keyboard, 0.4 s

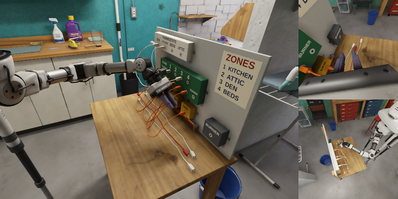R 101 387 589, 59 66 -47, -63 0 -78, 22. Base. Camera 585, 0 52 85, 100 0 0

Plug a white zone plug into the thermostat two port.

> d30 f49 s74 e12
